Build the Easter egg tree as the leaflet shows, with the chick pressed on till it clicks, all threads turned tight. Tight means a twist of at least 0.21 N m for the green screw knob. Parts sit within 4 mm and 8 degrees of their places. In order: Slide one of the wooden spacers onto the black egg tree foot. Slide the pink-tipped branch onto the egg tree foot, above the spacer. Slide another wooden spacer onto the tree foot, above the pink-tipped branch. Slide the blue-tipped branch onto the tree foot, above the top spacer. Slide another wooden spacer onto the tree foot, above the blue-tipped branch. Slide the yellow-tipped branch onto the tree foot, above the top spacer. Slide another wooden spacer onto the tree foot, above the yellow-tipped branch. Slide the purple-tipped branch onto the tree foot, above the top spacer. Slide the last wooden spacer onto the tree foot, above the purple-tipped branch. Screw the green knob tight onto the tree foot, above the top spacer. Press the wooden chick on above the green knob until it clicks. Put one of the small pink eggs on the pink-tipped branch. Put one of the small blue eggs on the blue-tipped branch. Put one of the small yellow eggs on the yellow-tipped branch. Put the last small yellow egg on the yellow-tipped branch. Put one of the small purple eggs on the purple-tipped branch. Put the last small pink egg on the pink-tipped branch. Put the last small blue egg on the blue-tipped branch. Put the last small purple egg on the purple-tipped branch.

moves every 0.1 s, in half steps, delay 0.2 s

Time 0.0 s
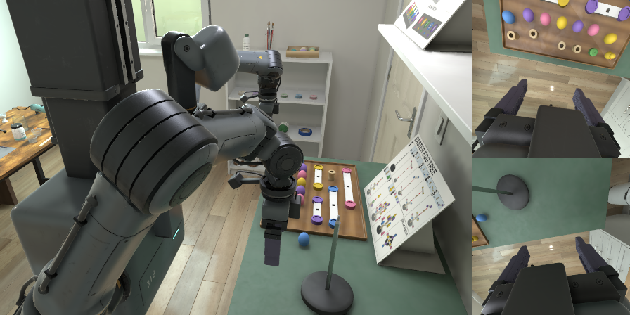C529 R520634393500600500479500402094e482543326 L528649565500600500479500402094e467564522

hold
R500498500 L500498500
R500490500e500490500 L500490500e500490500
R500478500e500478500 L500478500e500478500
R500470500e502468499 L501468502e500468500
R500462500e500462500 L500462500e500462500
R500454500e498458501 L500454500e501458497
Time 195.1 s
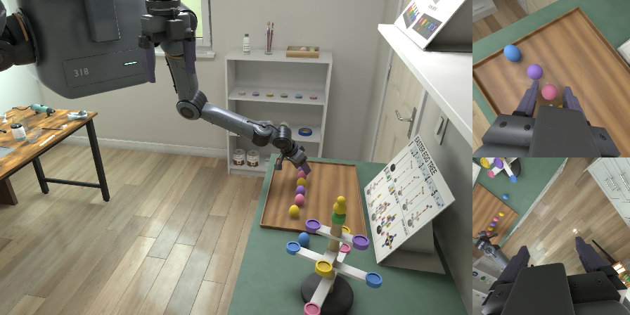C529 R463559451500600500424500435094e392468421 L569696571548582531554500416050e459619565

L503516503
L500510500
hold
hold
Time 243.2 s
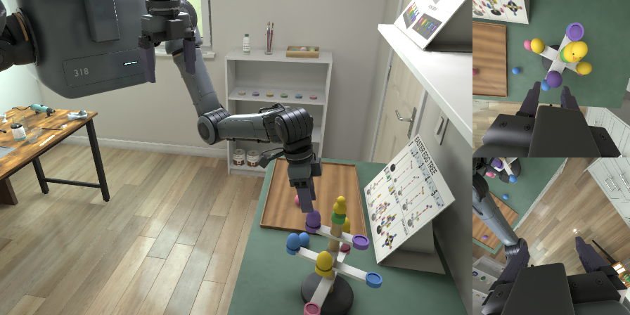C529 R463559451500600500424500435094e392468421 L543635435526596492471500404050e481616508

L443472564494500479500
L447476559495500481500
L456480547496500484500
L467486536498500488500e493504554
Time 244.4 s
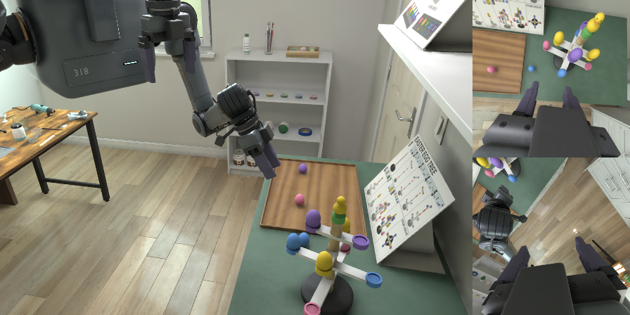C529 R463559451500600500424500435094e393468421 L525626455548586485471500404050e475622536

B532521466
B539526460
B538525460
B530521467
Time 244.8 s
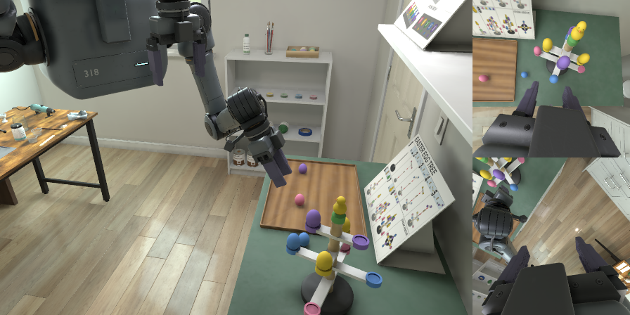C529 R473559441500600500418500442094e399468418 L534626439547586481462500408050e492622525

B518512481
hold
hold
hold
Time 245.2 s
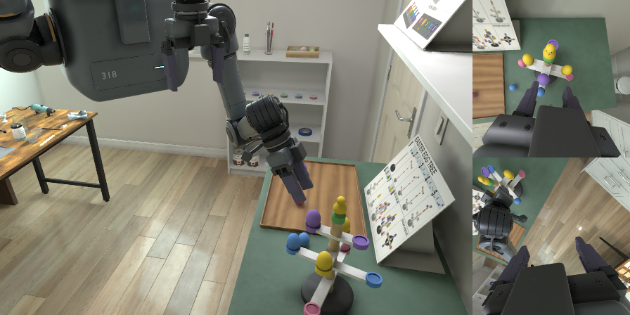C529 R479559433500600500415500448094e404468415 L541626427545586478456500410050e504622516

hold
hold
hold
L502508512500496500500
L507518529500488500500
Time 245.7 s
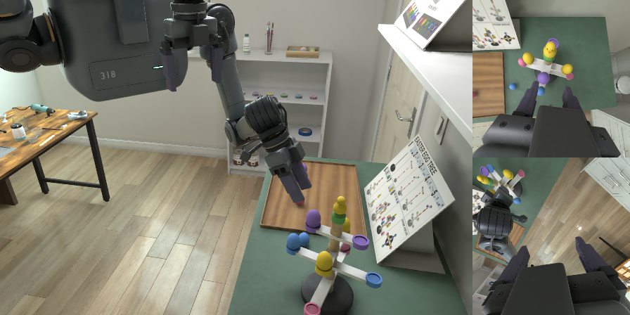C529 R478559434500600500415500448094e404468416 L540626428545587478456500410050e503622517

L512532553499480498500
L514544572499472498500
L516554586499468498500
L517556590499466498500
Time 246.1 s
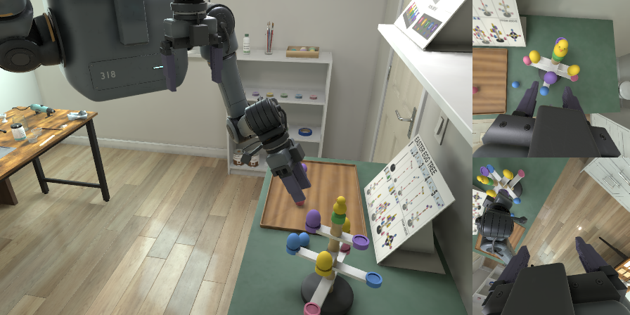C529 R478559434500600500415500448094e404468416 L542631437548586483467500406050e507620529

L520556591501466497500
L517556590499466498500
L518556592499466498500
L518556592501466497500
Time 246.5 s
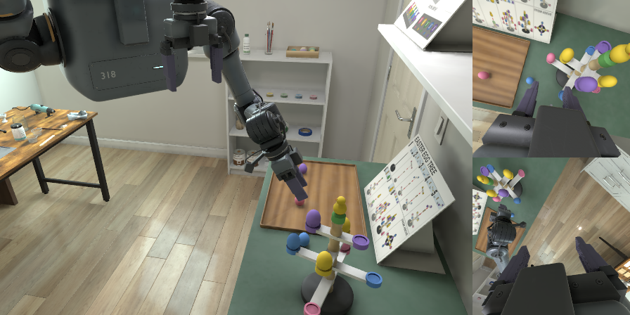C529 R479559434500600500415500448094e404468416 L546644456552585496492500400050e514613549

L517556590501466497500
L515554591500466500500
L515554591502466499500
L513556591501466497500
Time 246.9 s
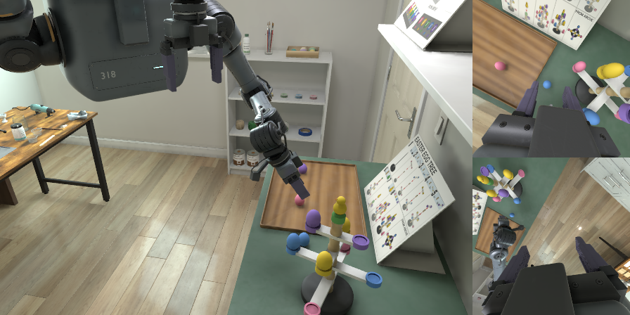C529 R479559434500600500415500448094e404468416 L550656477553584510519500402050e518603562

L514556589501466497500
L515556591501466497500
L514556589501466497500
L514554589502466499500
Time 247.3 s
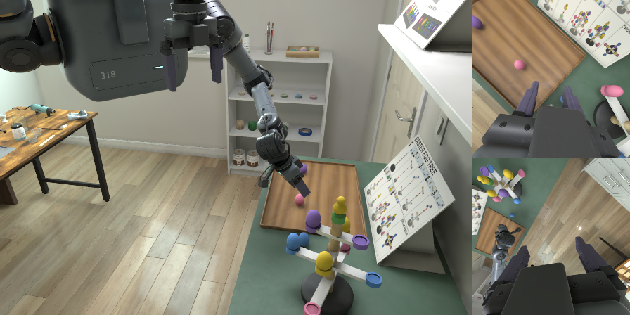C529 R479559434500600500415500448094e404468416 L553669497550583524544500410050e518596571

L510550582502468499500
L509546574501472497500
L510536560501478497500
L507528547500482500500
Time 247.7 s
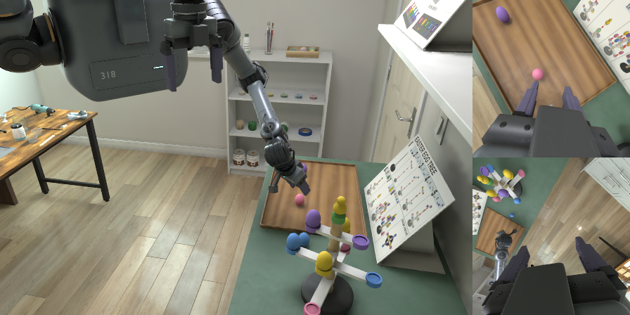C529 R478559434500600500415500448094e404468416 L556680516543582537565500424050e512595575

L503518531500488500500
L501512519500494500500
L503504507500498500500
hold
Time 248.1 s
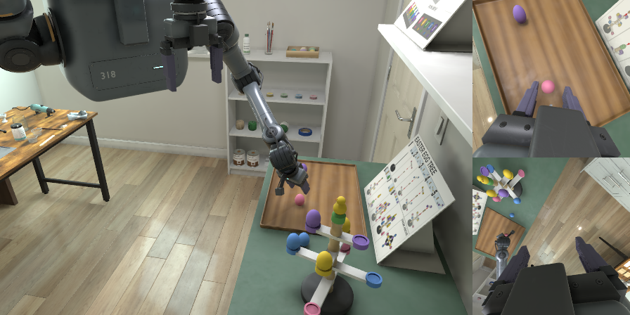C529 R478559434500600500415500448094e404468416 L557686525539582542574500432050e508596576

L500500500
hold
L500502500
L503510501
L504520505
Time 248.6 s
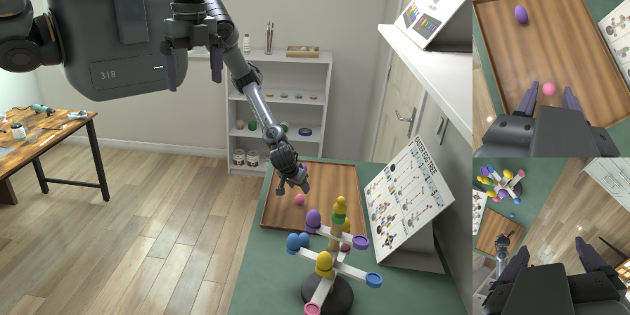C529 R479559434500600500415500448094e404468416 L558687526538582542574500433050e508596576

L507536508
L507550508e523508483
L507550506
L507542506
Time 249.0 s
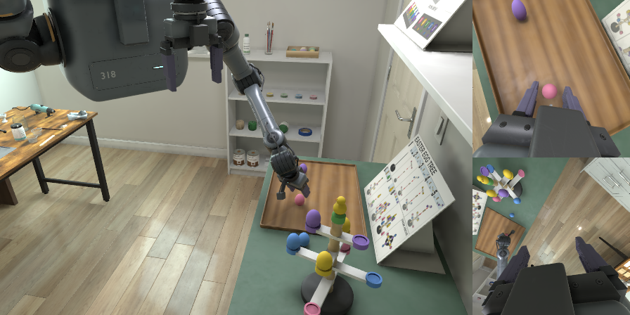C529 R478559434500600500415500448094e404468416 L559695527538582542574500433050e511598573

L501530504
L501518502
L501508502
hold
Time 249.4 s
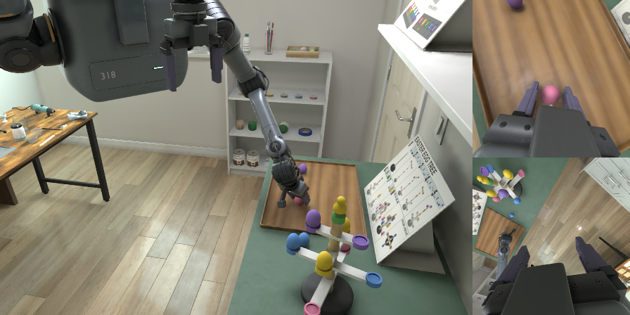C529 R478559434500600500415500448094e404468416 L560701528539582542574500433050e513599571

hold
L500500500500500500471
hold
hold
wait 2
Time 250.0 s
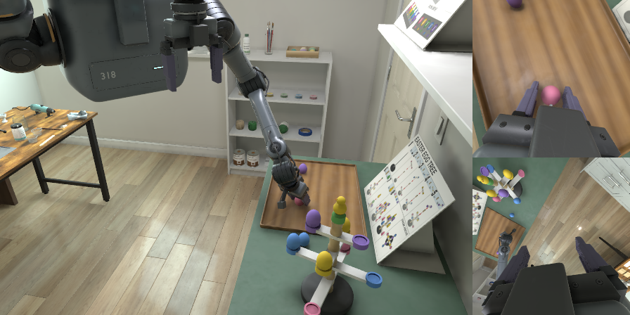C529 R478559434500600500415500448094e404468416 L560702528538582542574500433041e513599570

hold
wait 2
L500490500
L499478498
L499462496
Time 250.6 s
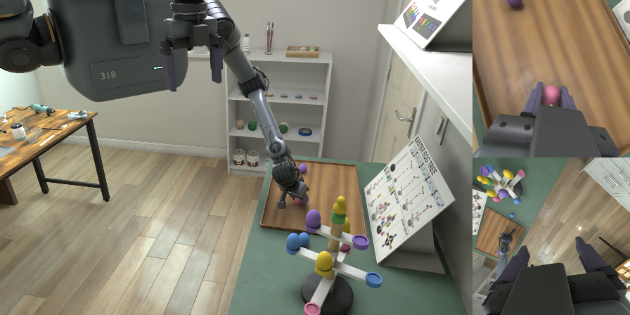C529 R478559434500600500415500448094e404468416 L560701528539582542574500433035e513599571

L496452489500502500500
L488456468500506500500
L477466445502512499500
L468480422502516499500
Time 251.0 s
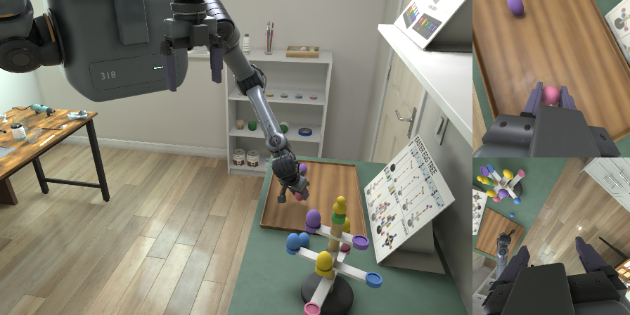C529 R479559434500600500415500448094e404468416 L559693526539582541573500432035e511597574

L464492407500518500500
L460496400500520500500
L458496400500520500500
L459496402498520501500
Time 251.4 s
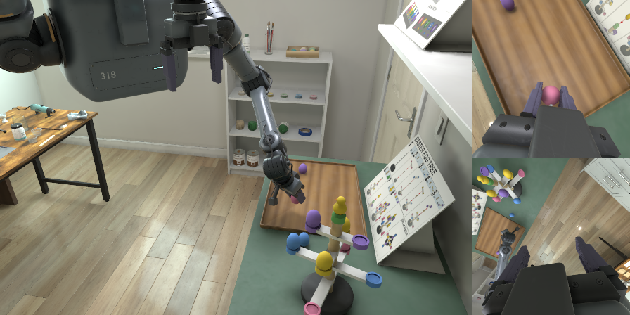C529 R478559434500600500415500448094e404468416 L552689508544582537564500423035e521600565

L458496400499520503500
L460496400501520502500
L458496400500520500500
L459496402500522500500
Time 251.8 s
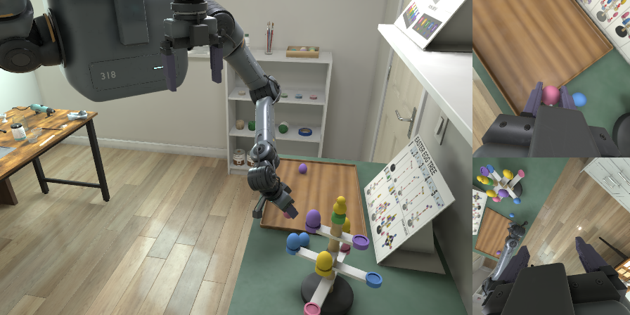C529 R479559434500600500415500448094e404468416 L542688486549582529551500414035e526606549

L458496400498522501500
L458496400498520501500
L460496400501520502500
L464494398501520502500
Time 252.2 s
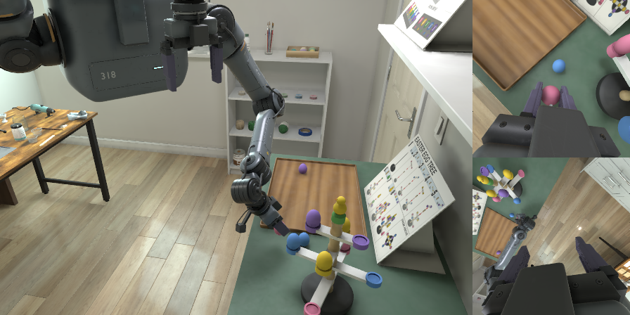C529 R479559434500600500415500448094e404468416 L533687464554582521536500407035e527611532

L472494399500522500500
L485494399500524500500
L498492398498524501500
L512488397498522501500
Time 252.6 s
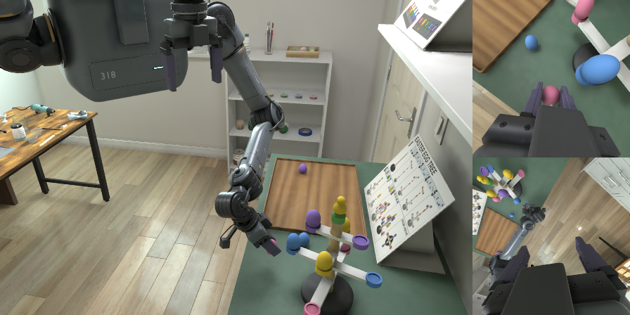C529 R478559434500600500415500448094e404468416 L526686441556582512520501402035e524614513

L524486399500522500500
L532482398500520500500
L536480403498516501500e499476425
L541482410498510501500
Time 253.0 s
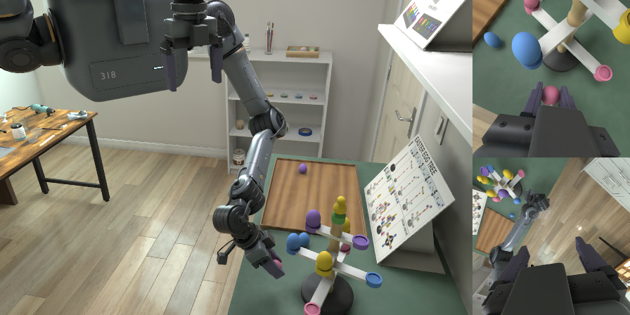C529 R478559434500600500415500448094e404468416 L529683418558582502503501400035e524612497

L545484421500506500500
L544492441
L544498458
L538504475
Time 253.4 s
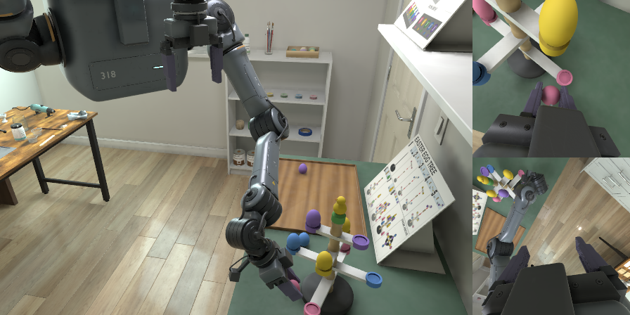C529 R478559434500600500415500448094e404468416 L538680400558582498496500400035e523606482

L530508489
L522508496
L515504499
L506502500
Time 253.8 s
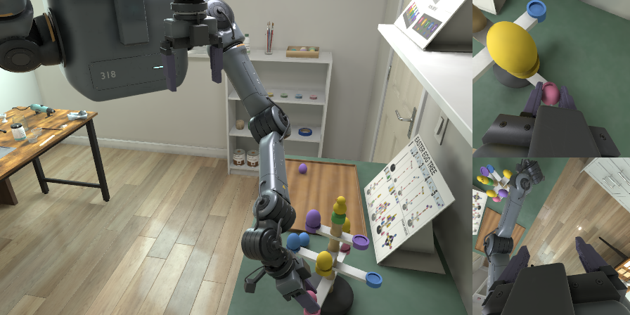C529 R478559434500600500415500448094e404468416 L546681395558582498496500400035e524603478

hold
hold
hold
L498502501
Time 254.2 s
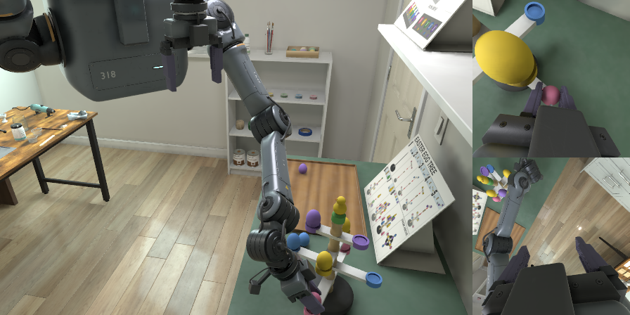C529 R478559434500600500415500448094e404468416 L548681395558582498496500400035e524603478

L499504503
L499510503
L499512503
L498510501
L500506500500500500510
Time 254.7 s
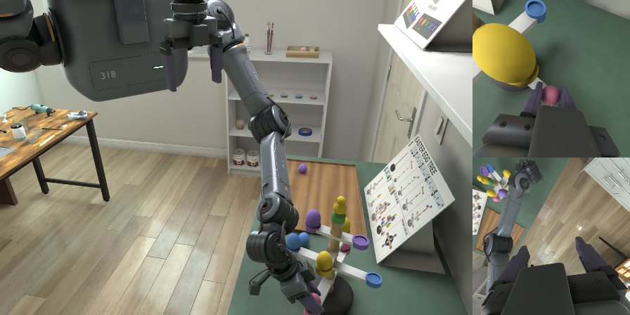C529 R478559434500600500415500448094e404468416 L547683395558582498496500400035e524603478

L500504500500500500508
hold
hold
hold
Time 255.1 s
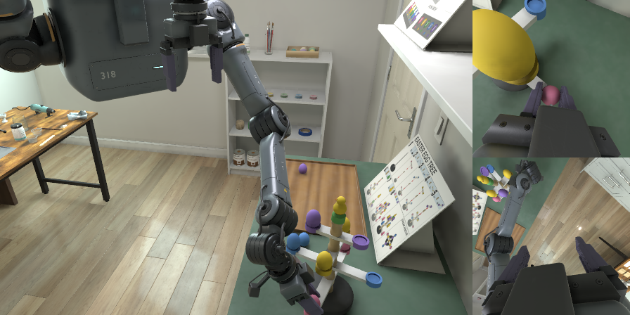C529 R478559434500600500415500448094e404468416 L547684395558582498496500400035e523603478

hold
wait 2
L496492500
L489484500
L480476503
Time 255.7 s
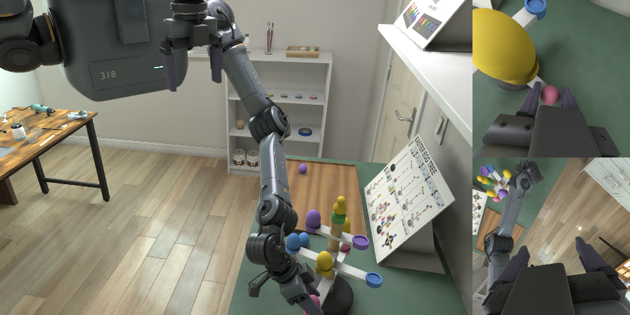C529 R479559434500600500415500448094e404468416 L547684395558582498496500400043e523603478

L469472509499500498507
L461484521500500494500
L458502535500502489500
L459516554499502487500
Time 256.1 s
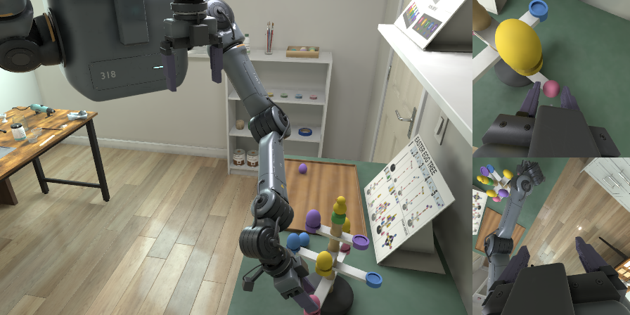C529 R479559434500600500415500448094e404468416 L542679397559581498496500400043e524605482

L461528573500502489500
L466530586501504491500
L470528590500504494500
L478524594500502496500
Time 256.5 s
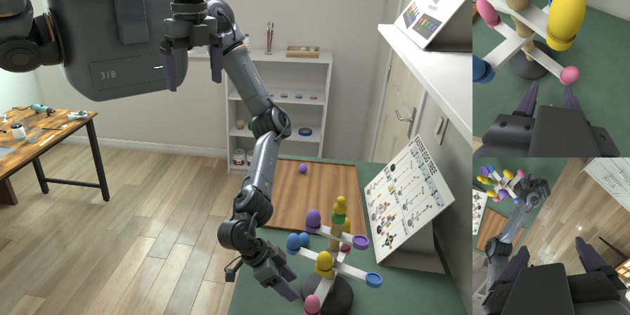C529 R478559434500600500415500448094e404468416 L533683410565576496494500400050e527608492

L484522594500502496500
L501518594499500498500
L517512594500496500500
L534506594500494500500
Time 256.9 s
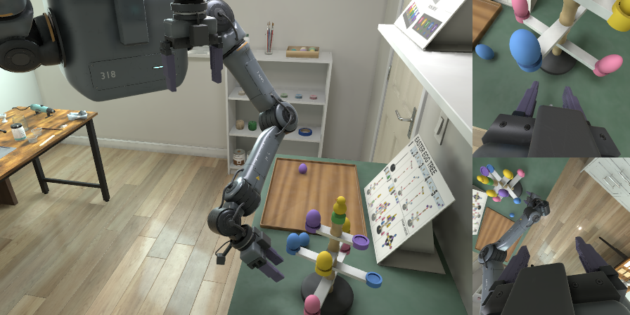C529 R478559434500600500415500448094e404468416 L528688431568573494492500400050e535606504

L543502591500492500500
L554498586501490497500
L559494582501492497500
L558492574501492497500
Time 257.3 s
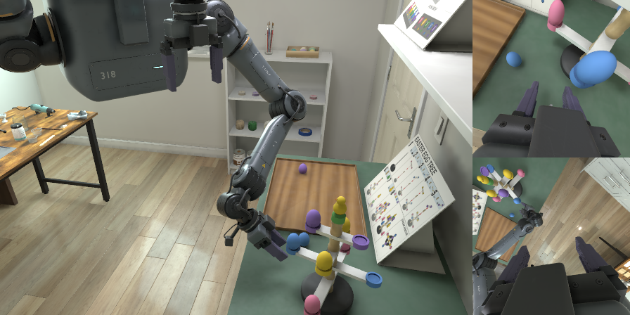C529 R479559434500600500415500448094e404468416 L536689452568573498497500400050e543600518

L553494566501492497500
L543494550499494498500
L535494540499496498500
L523496528501496497500
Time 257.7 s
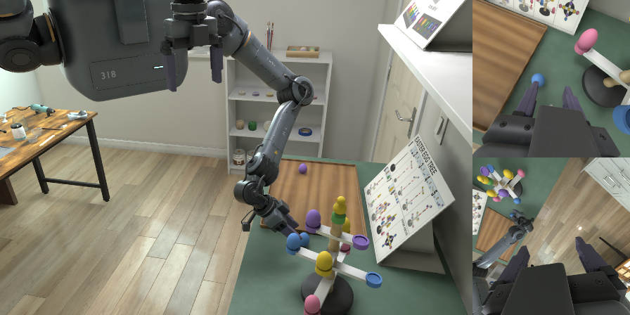C529 R478559434500600500415500448094e404468416 L549687467569572502503500400050e549593529

L513500517
hold
hold
hold
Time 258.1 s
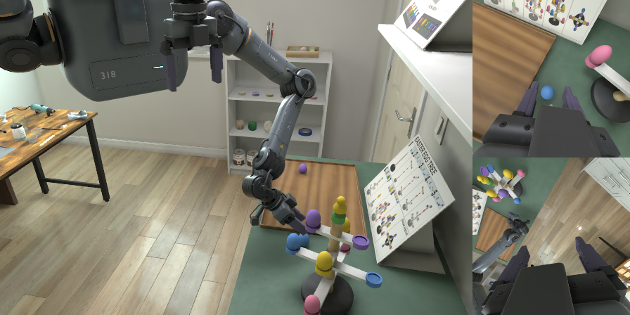C529 R478559434500600500415500448094e404468416 L553687473570571504505500400050e550590531

L500500500
hold
L504510500
L507522502
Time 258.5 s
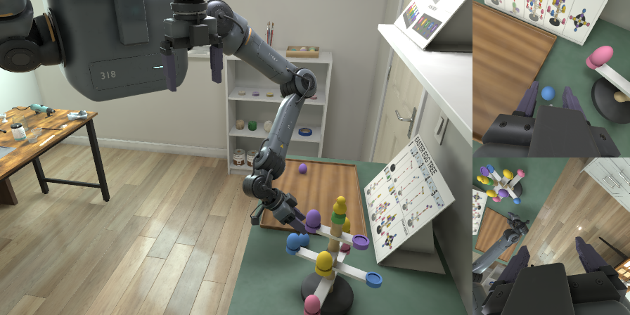C529 R479559434500600500415500448094e404468416 L553687473570571504505500400050e550590531

L509536501
L513548501
L511548500
L506542500
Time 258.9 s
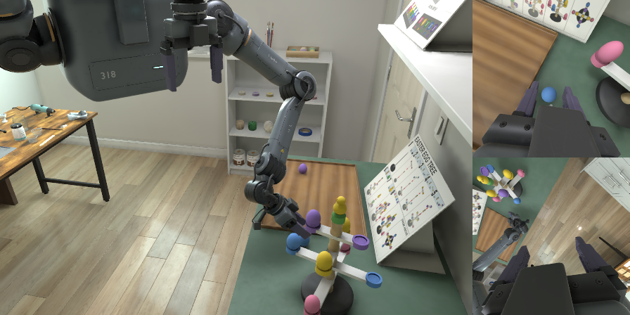C529 R479559434500600500415500448094e404468416 L555695473570571504505500400050e549593528

L504530500
L503518501
hold
L500502500
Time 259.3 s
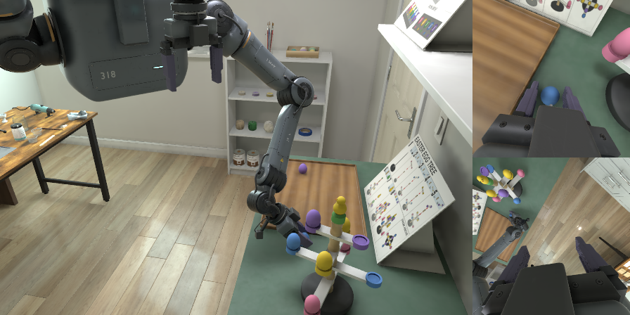C529 R479559434500600500415500448094e404468416 L557702473570571504505500400050e547596525

L502500499500500500471
hold
hold
hold
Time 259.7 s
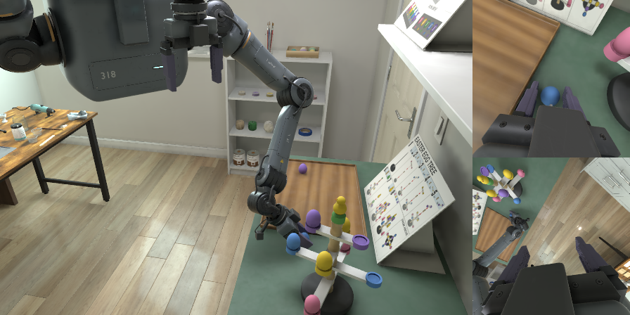C529 R479559434500600500415500448094e404468416 L557702473570571504505500400050e547596525

hold
hold
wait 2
L500490500
L500478500
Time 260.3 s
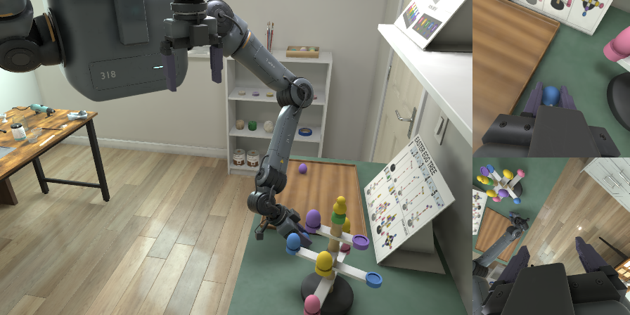C529 R478559434500600500415500448094e404468416 L557702473570571504505500400034e547596525

L504460499
L509444496500502500500
L525436488500506500500
L543436479499512498500
